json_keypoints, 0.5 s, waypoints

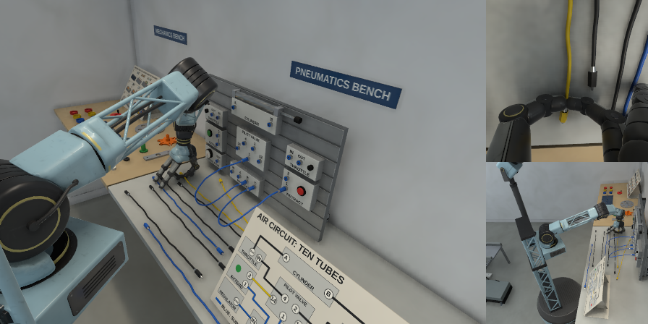R 860 126 5, -3 3 -100, -81 58 5, 0, tips 0 -12 158, 30 119 162, 0 6 159, -30 120 161. Base. Camera -202 -471 769, 84 25 -49, 31 -95 5
{"arm": {"points": [864.5, 122.2, 125.1, 868.5, 119.9, 4.8, 852.3, 131.6, 5.7], "thumb": [0.0, -11.8, 157.6], "index": [30.3, 118.9, 162.1], "middle": [0.0, 6.0, 159.1], "ring": [-30.3, 120.3, 160.8]}, "base": [0.0, 0.0, 0.000]}

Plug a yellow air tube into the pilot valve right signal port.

{"arm": {"points": [864.6, 122.6, 149.9, 868.7, 120.0, 29.6, 852.5, 131.7, 30.4], "thumb": [0.0, -3.6, 152.6], "index": [30.3, 103.5, 172.5], "middle": [0.0, -6.3, 151.8], "ring": [-30.3, 104.8, 171.3]}, "base": [0.1, 0.0, 0.000]}
